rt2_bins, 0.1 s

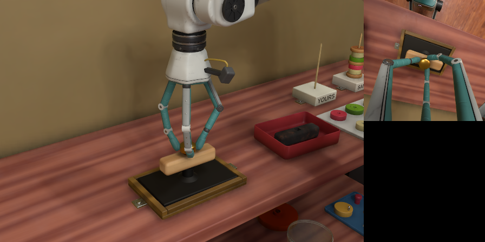R 484 99 90, 0 0 -100, 27 96 0, 28, tips 0 -20 198, 20 4 199, -13 17 199. Camera -106 564 526, 71 -54 -45, -61 -79 0

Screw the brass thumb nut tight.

0 128 128 128 128 128 128 212 128 127 128 129 128 128 128 128 128
